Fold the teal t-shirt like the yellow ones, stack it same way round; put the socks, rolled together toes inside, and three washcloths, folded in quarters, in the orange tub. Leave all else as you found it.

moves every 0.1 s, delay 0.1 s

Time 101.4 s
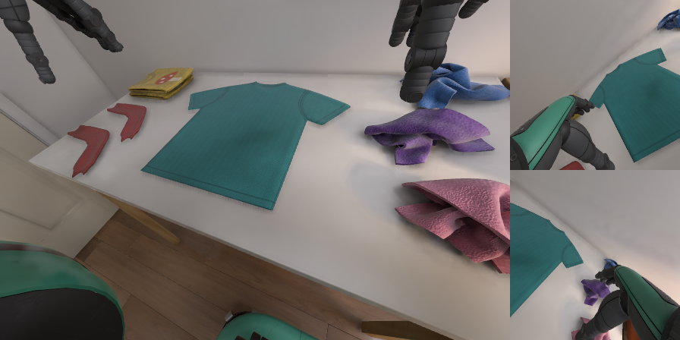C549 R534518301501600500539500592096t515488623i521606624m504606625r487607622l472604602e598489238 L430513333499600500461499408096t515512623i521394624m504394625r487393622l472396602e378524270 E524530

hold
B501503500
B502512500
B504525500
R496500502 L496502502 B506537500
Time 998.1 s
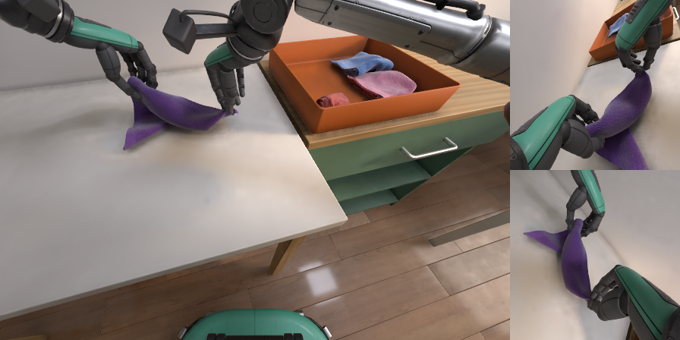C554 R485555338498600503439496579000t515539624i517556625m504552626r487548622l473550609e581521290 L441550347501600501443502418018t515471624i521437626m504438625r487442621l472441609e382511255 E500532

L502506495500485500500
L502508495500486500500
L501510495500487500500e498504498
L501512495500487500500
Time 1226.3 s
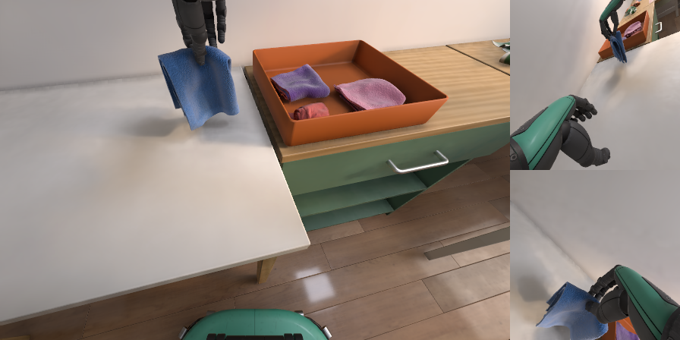C553 R476529339485594530456467584004t517534625i522554626m505553626r487548622l472549610e578501286 L383537297508599512444514418066t515494624i521412625m504412625r488412621l473412610e375543209 E500532

R500500500
hold
hold
hold
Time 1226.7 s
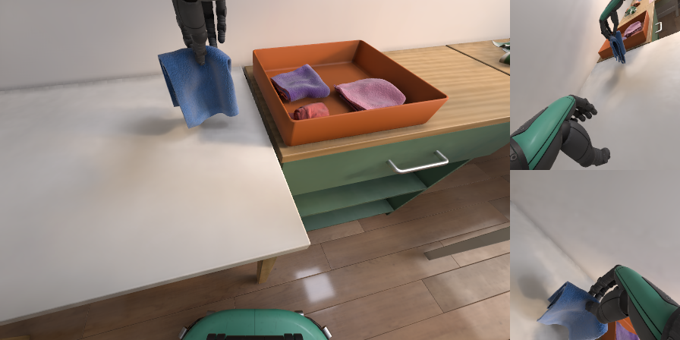C554 R476529339485594530456466584004t517534625i522554626m505553626r487548622l472549610e578501286 L383537297508599512444514418066t515494624i521412625m504412625r488412621l473412610e375543209 E500532

hold
hold
hold
hold
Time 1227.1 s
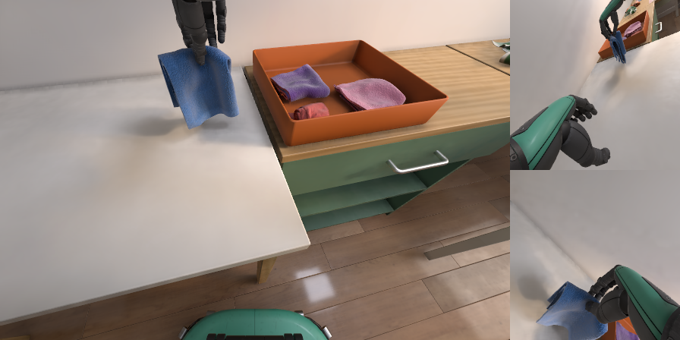C554 R476529339485594530456466584004t517534625i522554626m505553626r487548622l472549610e578501286 L383537297508599512444514418066t515494624i521412625m504412625r488412621l473412610e375543209 E500532

hold
hold
hold
hold
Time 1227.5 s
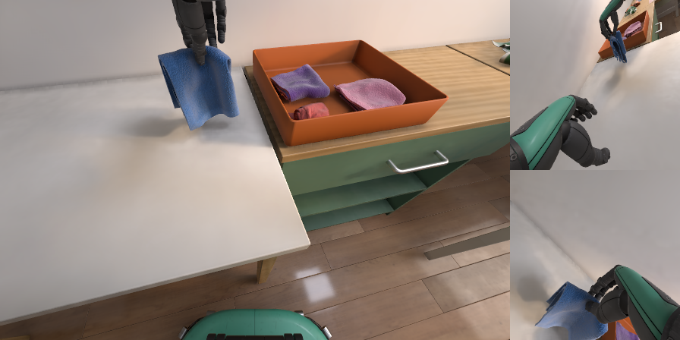C554 R476529339485594530456466584004t517534625i522554626m505553626r487548622l472549610e578501286 L383537297508599512444514418066t515494624i521412625m504412625r488412621l473412610e375543209 E500532

hold
hold
hold
hold
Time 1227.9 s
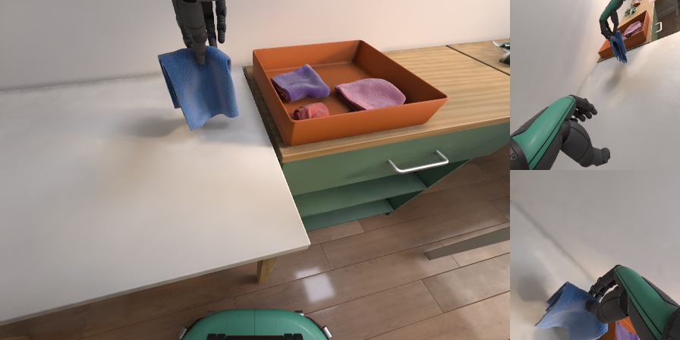C554 R476529339485594530456466584004t517534625i522554626m505553626r487548622l472549610e578501286 L383537297508599512444514418066t515494624i521412625m504412625r488412621l473412610e375543209 E500532

hold
hold
hold
hold
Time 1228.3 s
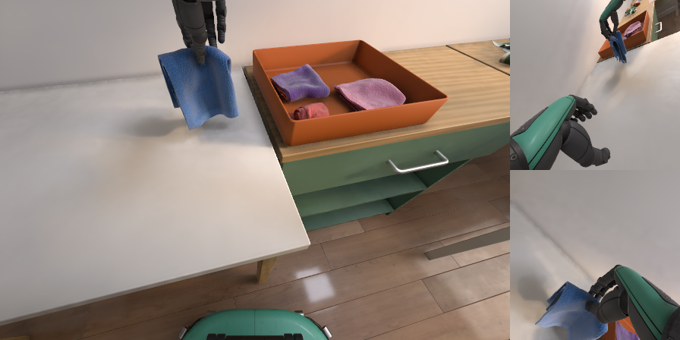C554 R476529339485594530456466584004t517534625i522554626m505553626r487548622l472549610e578501286 L383537297508599512444514418066t515494624i521412625m504412625r488412621l473412610e375543209 E500532

hold
hold
hold
hold
hold
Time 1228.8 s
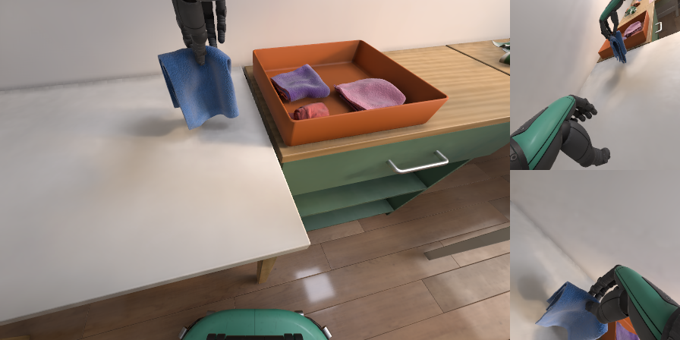C554 R476529339485594530456466584004t517534625i522554626m505553626r487548622l472549610e578501286 L383537297508599512444514418066t515494624i521412625m504412625r488412621l473412610e375543209 E500532

hold
hold
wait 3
R503495503
R506490506500501501500
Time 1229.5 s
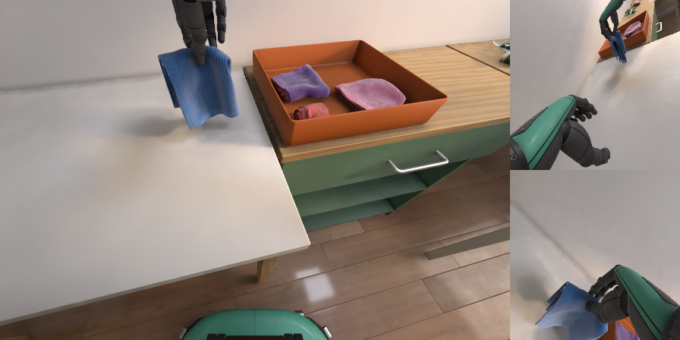C554 R476529339485594530456466584004t517534625i522554626m505553626r487548622l472549610e578501286 L383537297508599512444514418066t515494624i521412625m504412625r488412621l473412610e375543209 E500532

R509486508501502501500
R510486509
R510486510500502500500
R511487511500502500500
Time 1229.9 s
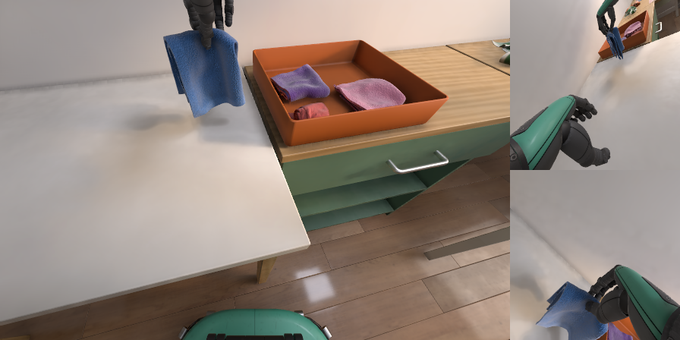C553 R480523343484594531458465584004t517534625i522554626m505553626r487548622l472549610e580501286 L383537297508599512444514418066t515494624i521412625m504412625r488412621l473412610e375543209 E500532

R513489512501502501500
R515491512501502501500
R517493513501503500500e507497496
R518493514
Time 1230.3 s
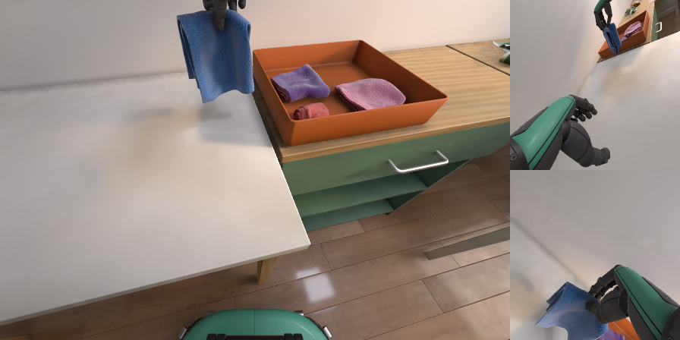C554 R485519347484593532461464585004t516534625i522554626m505553626r487548622l472549610e582500285 L383537297508599512444514418066t515494624i521412625m504412625r488412621l473412610e375543209 E500532

R519493515501502500500
R522496516500503501500
R523496517500503501500
R524496517501503500500
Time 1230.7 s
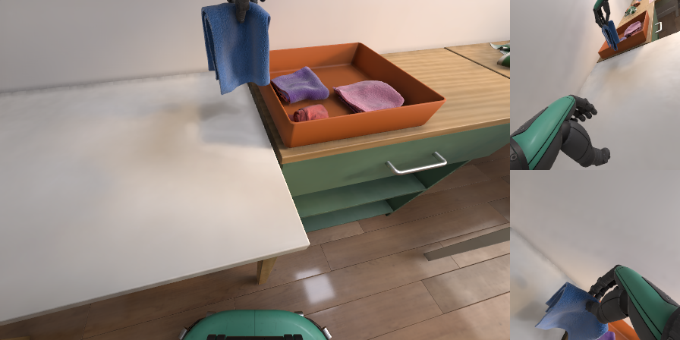C553 R494517355485593534465463586004t516534625i522554626m505553626r487548622l472549610e586502284 L383538297508599511444514418066t515494624i521412625m504412625r488412621l473412610e375544209 E500532

R524497516
R525498516501502500500
R526499517500503500500e510503496
R526500517500503500500e509502496
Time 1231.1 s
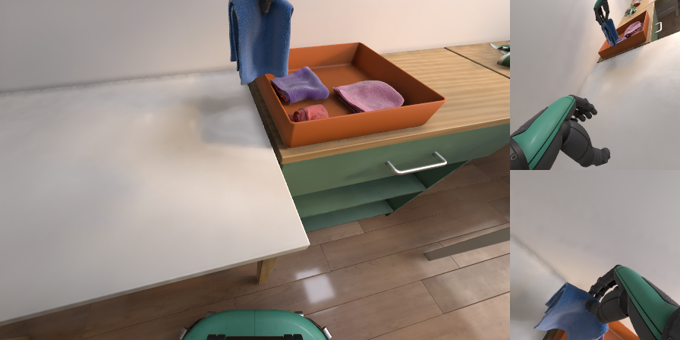C553 R505517363487593535468462587004t516534625i522554626m505553626r487548622l472549610e590504282 L383537297508599512444514418066t515494624i521412625m504412625r488412621l473412610e375544209 E500532

R525500516501503501500e509503496
R526500516e509504496
R527499516501502500500
R527500516501503500500
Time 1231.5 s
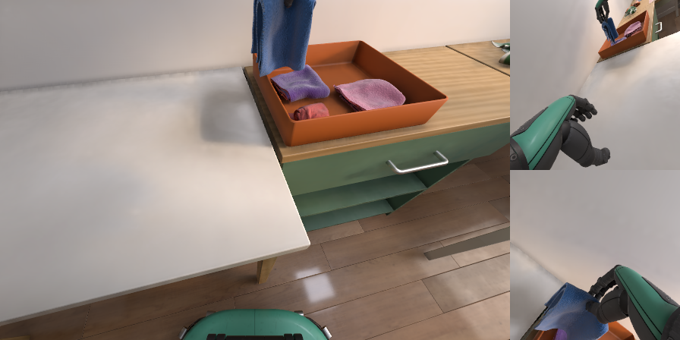C553 R515516369487592536471461587004t516534625i522554626m505553626r487548622l472549610e594504280 L383537297508599512444514418066t515494624i521412625m504412625r488412621l473412610e375544209 E500532

R527500516501503500500
R526500516501502500500
R527500516501502501500
R526501516501502501500
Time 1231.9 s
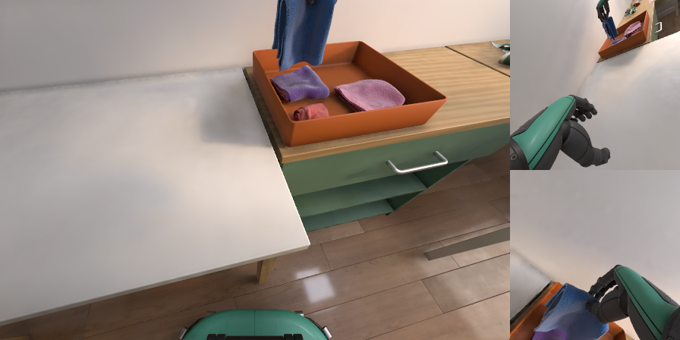C553 R528517377489592538474460588004t516534625i522554626m505553626r487549622l472549610e597507279 L383537297508599512444514418066t515494624i521412625m504412625r488412621l473412610e375544209 E500532

R526501516501502500500e504500497
R526501515501502500500e504501497
R526501514501502500500e503503499
R525503514501502500500
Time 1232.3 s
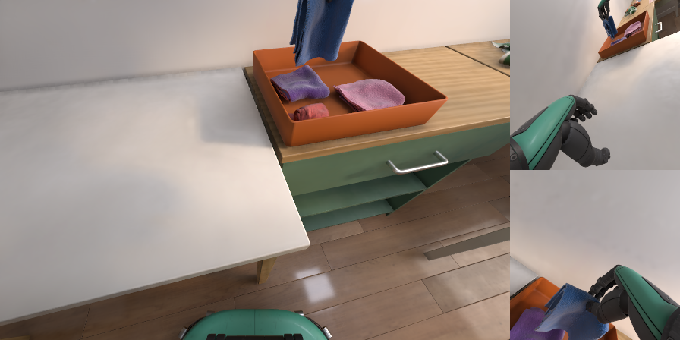C553 R539517384489591540477459588004t516534625i522554626m505553626r487549622l472549610e599508278 L383537297508599512444514418066t515494624i521412625m504412625r488412621l473412610e375544209 E500532

R525504514501502500500
R524504514501502501500
R522504513
R521504512501501500500
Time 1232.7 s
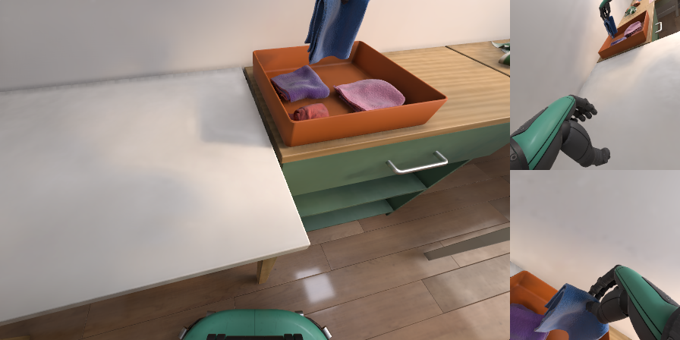C553 R550519390489591541479458588004t516535625i522554626m505553626r487549622l472549610e599510278 L383537297508599512444514418066t515494624i521412625m504412625r488412621l473412610e375544209 E500532

R519504512502502500500
R518505512
R516506512501501500500
R515507511502501500500
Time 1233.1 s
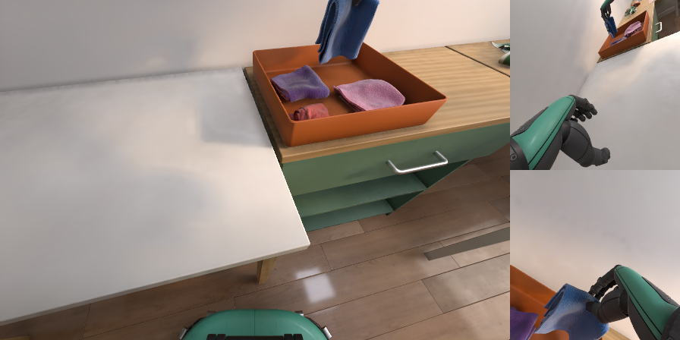C553 R558521396490590543481456588004t516535625i522554626m505554626r487549622l472549610e599513279 L383537297508599512444514418066t515494624i521412625m504412625r488412621l473412610e375544209 E500532

R513508510502501500500
R512509509502501500500
R510509509
R509507508501501501500
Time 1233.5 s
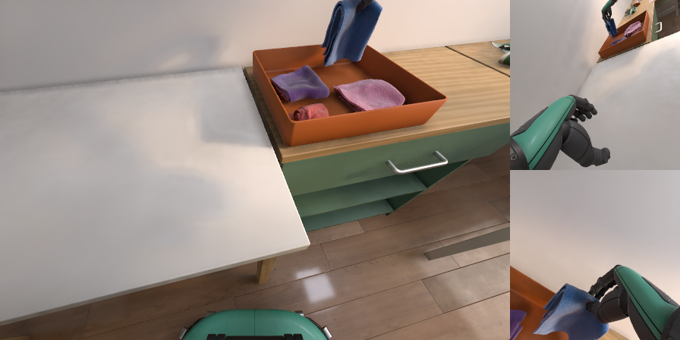C553 R564525400491589545482454587004t516535625i522554626m505554626r487549622l472549610e598515280 L383537297508599512444514418066t515494624i521412625m504412625r488412621l473412610e375544209 E500532

R505504504
R502501501
hold
hold
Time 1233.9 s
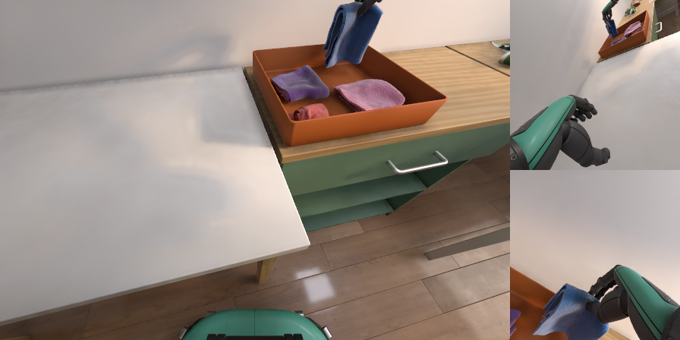C553 R566527402490588546483453587004t516535625i522554626m505554626r487549622l472549610e598516281 L383537297508599512444514418066t515494624i521412625m504412625r488412621l473412610e375544209 E500532

hold
hold
hold
hold
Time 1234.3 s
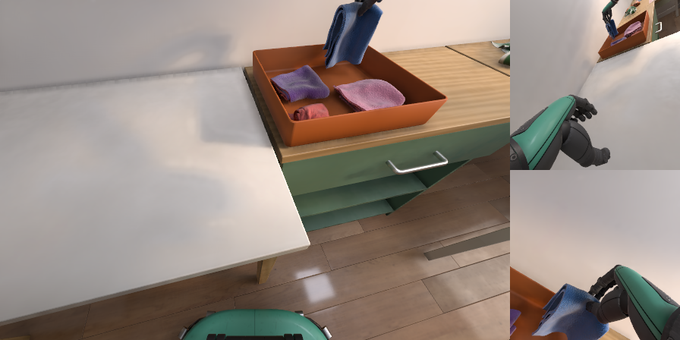C553 R566527402490588546483453587004t516535625i522555626m505554626r487549622l472549610e598516281 L383537297508599512444514418066t515494624i521412625m504412625r488412621l473412610e375544209 E500532

hold
hold
hold
hold
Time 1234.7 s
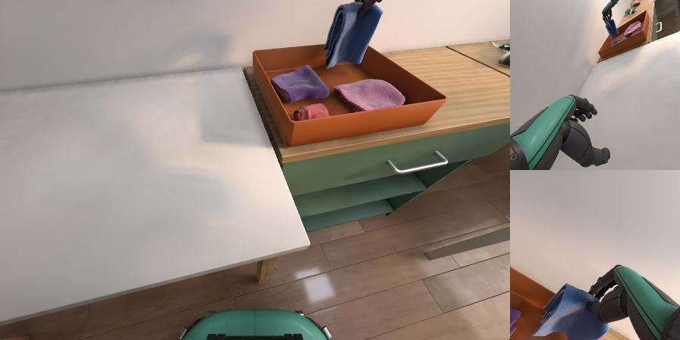C553 R566527402490588546483453587004t516535625i522555626m505554626r487549622l472549610e598516281 L383537297508599512444514418066t515494624i521412625m504412625r488412621l473412610e375544209 E500532

hold
R499503500501500500500
R499507501e502500499
R499510503501500499500
R498508505502500499500
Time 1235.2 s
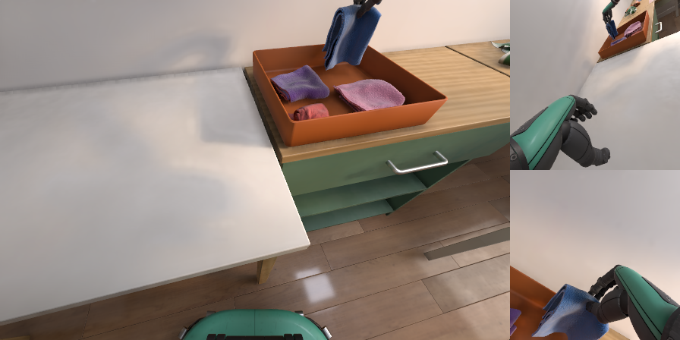C553 R565528402490588546483453586004t516535625i522555626m505554626r487549622l472549610e598516280 L383537297508599512444514418066t515494624i521412625m504412625r488412621l473412610e375544209 E500532

R497507507502500500500
R498505510502500501500
R498503513503500501500
R497502514504500501500
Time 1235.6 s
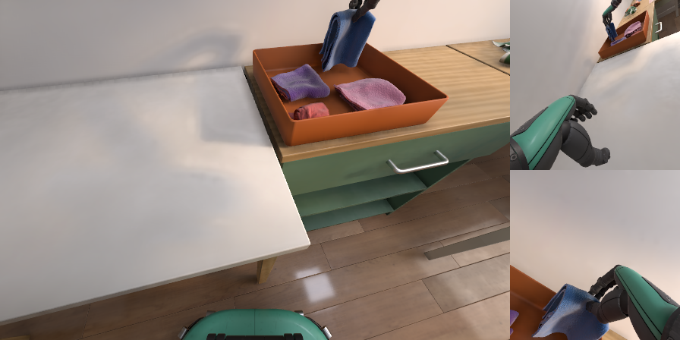C554 R565531406490587549482450585004t516535625i522555626m505554626r487549622l472549610e596518282 L383536297508599512444514418066t515494624i521412625m504412625r488412621l473412610e375543209 E500532

R497502515504501501500
R497502514505501501500
R498505506505500500500
R501508498503500500500i497477490
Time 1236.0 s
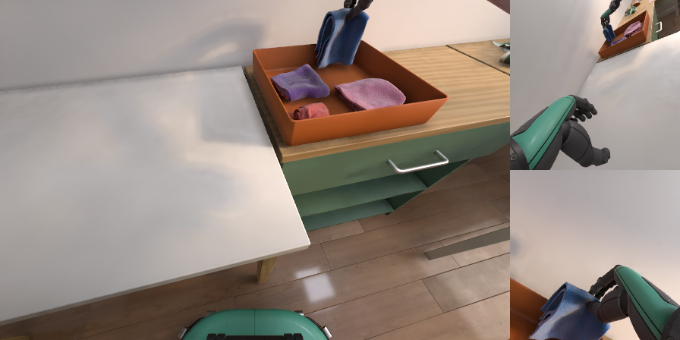C554 R563532411489584553483446583004t516535625i522555626m505554627r487549622l472549610e591519285 L383537297508599512444514418066t515494624i521412625m504412625r488412621l473412610e375543209 E500532

R503508493
R502507491501500501500t504537482m499487493
R501506491
R501504492m500486493
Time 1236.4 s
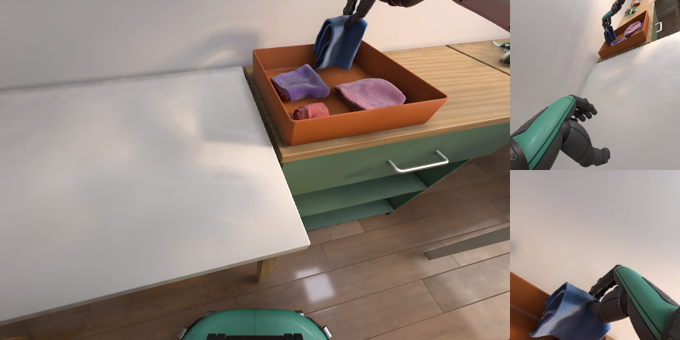C554 R564536410489582556483443580004t515535625i521555627m504554627r487549622l472549610e595522283 L383537297508599512444514418066t515494624i521412625m504412625r488412621l473412610e375543209 E500532

R501502495t505538482
Ri498476489
hold
hold
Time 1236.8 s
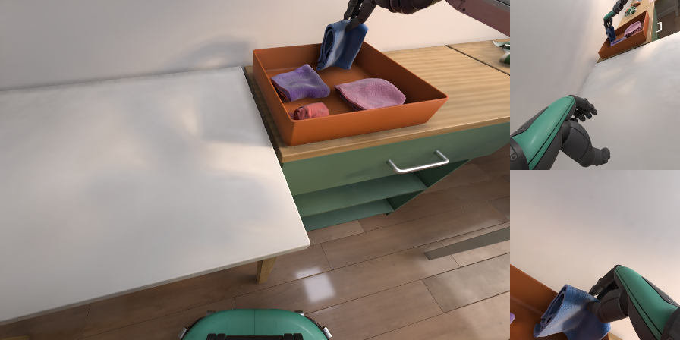C554 R564537408488582556483442580004t514535625i521555627m501553626r487549622l472549610e598522281 L383537297508599512444514418066t515494624i521412625m504412625r488412621l473412610e375543209 E500532

hold
hold
hold
hold
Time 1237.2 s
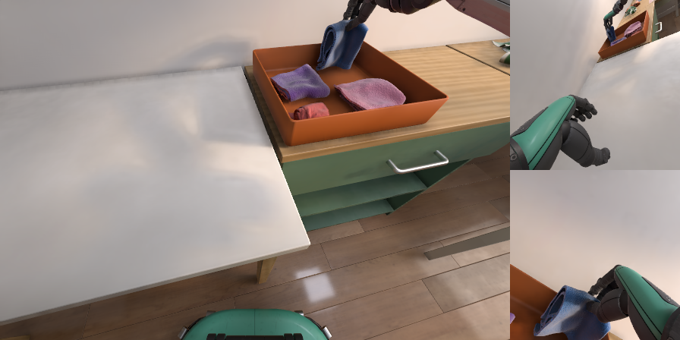C554 R564537408488582556483442580003t515535625i522555627m501553626r487549622l472549610e598522281 L383537297508599512444514418066t515494624i521412625m504412625r488412621l473412610e375543209 E500532

hold
hold
hold
R500500496
R501501493
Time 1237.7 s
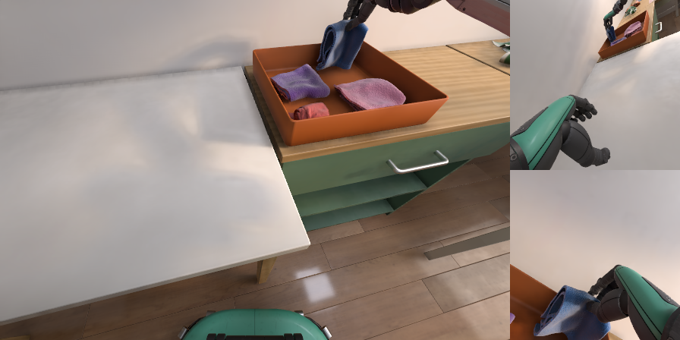C554 R564537408488582556483442580003t515535625i522555627m501553626r487549622l472549610e598522281 L383537297508599512444514418066t515494624i521412625m504412625r488412621l473412610e375543209 E500532

R503502490e510497493
R502502489
R502503488
R502505488499500500500
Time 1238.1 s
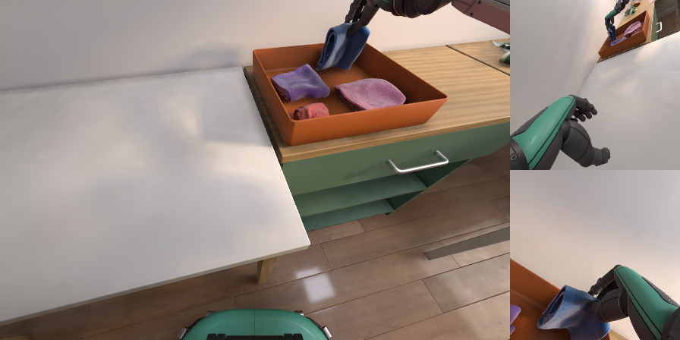C553 R564538404488582557483442580003t515535625i522555627m501553626r487549622l472549610e602522278 L383537297508599512444514418066t515494624i521412625m504412625r488412621l473412610e375543209 E500532

R502506488
R502506487499500500500
R503508487
R502508487499500500500t505538481
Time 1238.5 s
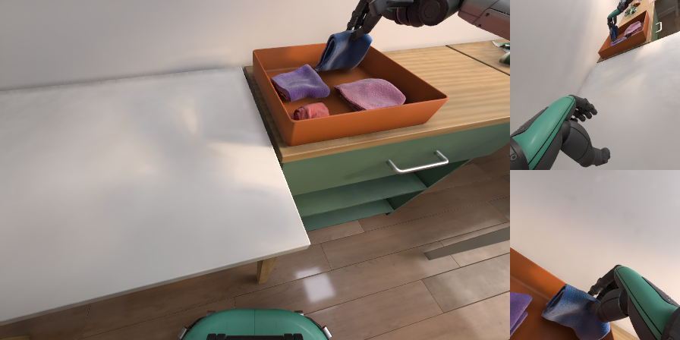C554 R565540400488582556483443580003t515535625i522555627m501553626r487549622l472549610e606523274 L383537297508599512444514418066t515494624i521412625m504412625r488412621l473412610e375543209 E500532

R502510488
R502510489499501499500
R502510490498500499500
R502509491
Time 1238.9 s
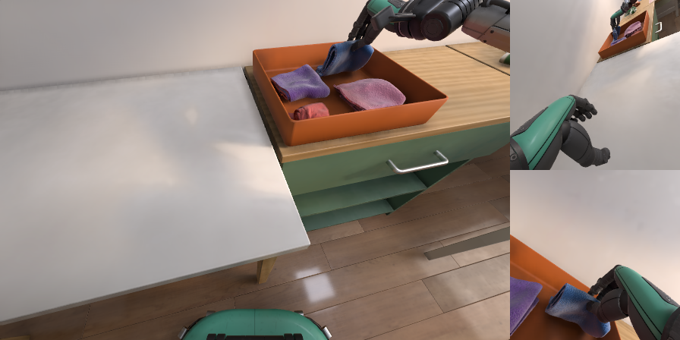C553 R566545394489583555483444581003t515535625i522555627m501553626r487549622l472549610e610525270 L383537297508599512444514418066t515494624i521412625m504412625r488412621l473412610e375543209 E500532

R501510493
R502510494
R501508495499500500500
R501506496
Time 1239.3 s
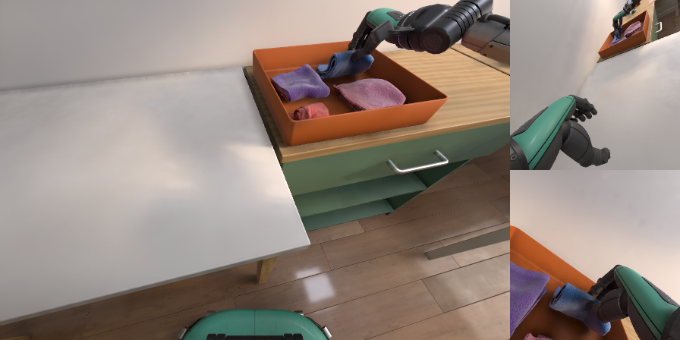C553 R567549390489584554483445582003t515535625i522554627m501553626r487549622l472549610e612527268 L383537297508599512444514418066t515494624i521412625m504412625r488412621l473412610e375543209 E500532

R500504497
hold
hold
hold
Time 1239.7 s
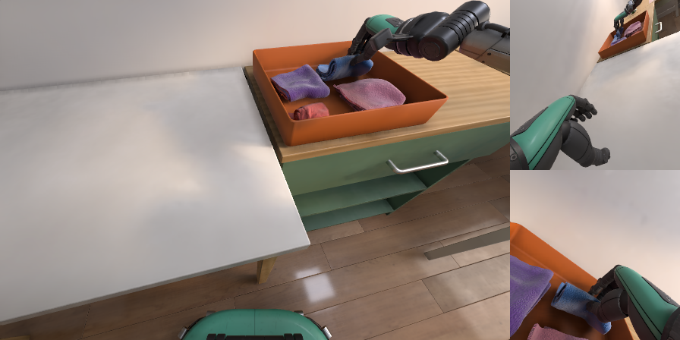C553 R567551389489584553483446582003t515535625i522554627m501553626r487549622l472549610e613527267 L383537297508599512444514418066t515494624i521412625m504412625r488412621l473412610e375543209 E500532

R501502499
R501504498
R501506497499501500500
R501507497
R501508497
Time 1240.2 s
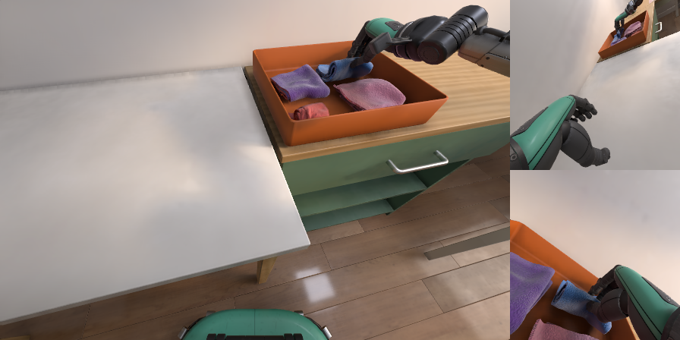C553 R567553388490584553483446583003t515535625i522554627m501553626r487549622l472549610e613528267 L383537297508599512444514418066t515494624i521412625m504412625r488412621l473412610e375543209 E500532

R501509497499500500500
R501509498
R501509499498500500500
R501509499498500500500
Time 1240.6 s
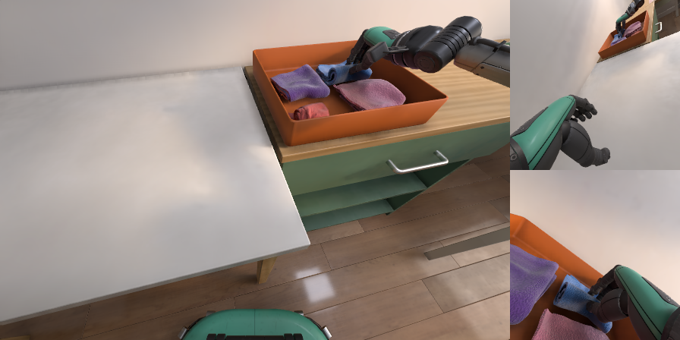C553 R568556387490585552483447583003t515535625i522554627m501553626r487549622l472549610e614529266 L383537297508599512444514418066t515494624i521412625m504412625r488412621l473412610e375543209 E500532

R501509499498500500500
R501508499
R500506500499500499500e499497501
R500504500
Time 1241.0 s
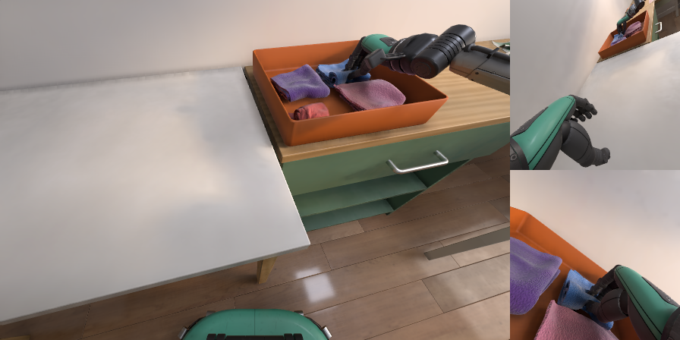C553 R568560387490586550483449584003t515535625i522554627m501553626r487549622l472549610e614530266 L383537297508599512444514418066t515494624i521412625m504412625r488412621l473412610e375543209 E500532

R500501500499500500500
hold
hold
hold
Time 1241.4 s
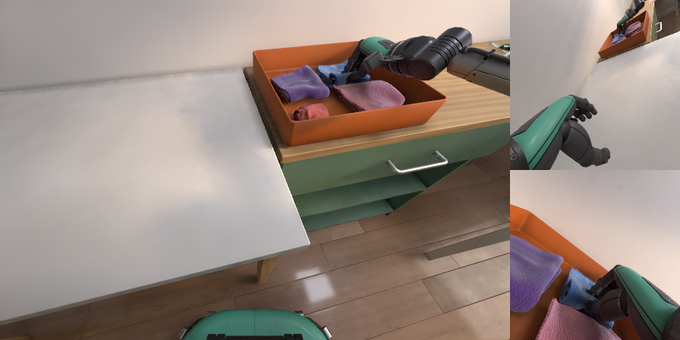C553 R568561387490587549483450585003t515535625i522554627m501553626r487549622l472549610e614529266 L383537297508599512444514418066t515494624i521412625m504412625r488412621l473412610e375544209 E500532

R501501501501500500500
R501501501503499501500
R501501502504499501500
R501500503505499501500
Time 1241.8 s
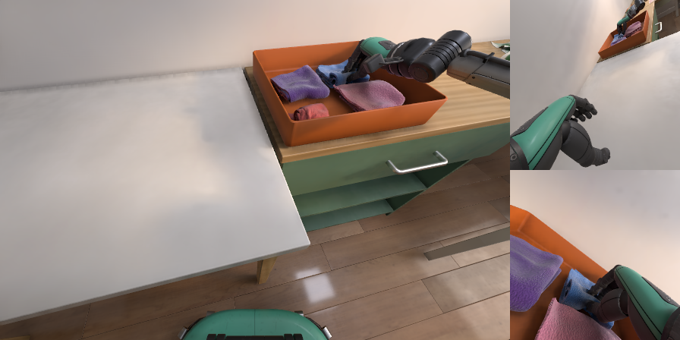C553 R568561387489585551482447583003t515535625i522554627m501553626r487549622l472549610e614530266 L383537297508599512444514418066t515494624i521412625m504412625r488412621l473412610e375544209 E500532

R501500504504498501500
R501501505503497501500
R501501505
R500500505502498501500
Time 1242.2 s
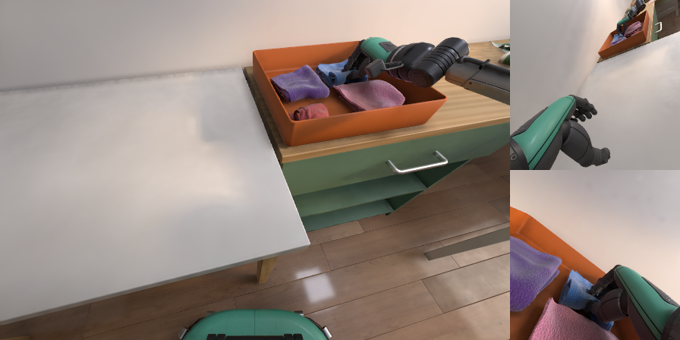C553 R568561389486582555480443580003t515535625i522554627m501553626r487549622l472549610e614531266 L383537297508599512444514418066t515494624i521412625m504412625r488412621l473412610e375544209 E500532

R500500505
R500501504501498500500
hold
hold
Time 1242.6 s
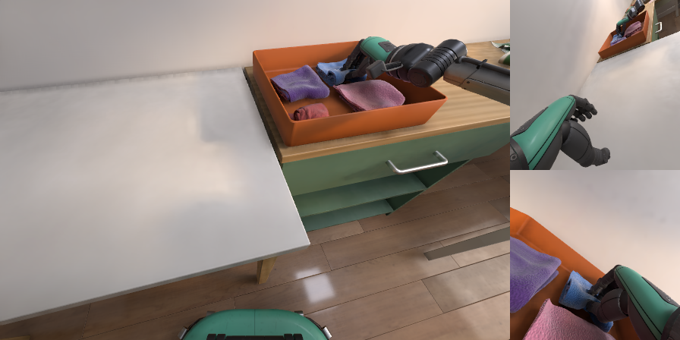C553 R568561391484581556478442578003t515535625i522554627m501553626r487549622l472549610e613531267 L383537297508599512444514418066t515494624i521412625m504412625r488412621l473412610e375544209 E500532

hold
R500500501497500499500t504533485i497481492m504490495r500501500l499503500
R499499501493500498500t501512495i498499498m503504499r499514502l497513502
R499498500491500498500t499486500i499518500m500523500r498530502l498527502e495483506
